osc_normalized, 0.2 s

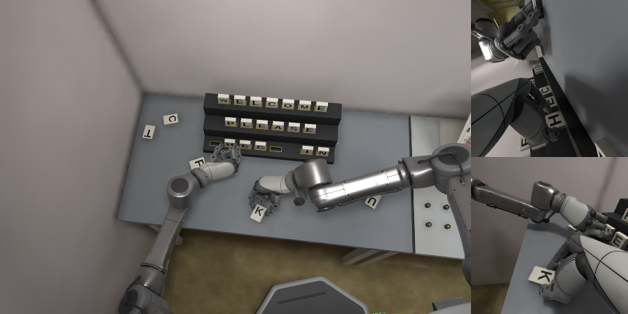R 473 124 867, -43 34 -84, 63 77 -1, 18, tips 14 26 135, 16 74 136, 7 47 80, -11 43 72. L 683 182 901, 88 -30 -37, 31 95 -3, 19, tips 15 -26 134, 17 -75 135, 7 -48 67, -11 -47 60. Base. Camera 198 185 2088, 35 -1 -94, -19 -98 -6

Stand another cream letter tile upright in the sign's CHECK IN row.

[-0.001, 0.002, 0.006, 0.000, 0.000, 0.000, 0.96, 0.003, 0.068, -0.017, 0.014, -0.059, -0.020, 0.002, -0.001, -0.014, 0.000, 0.002, -0.011, -0.055, 0.045, 0.091, -0.071, -0.008, 0.221, 0.64, 0.000, 0.000, 0.000, 0.000, 0.000, 0.000, 0.000, 0.002, 0.016, 0.000, 0.002, 0.014, 0.000, 0.000, 0.000]
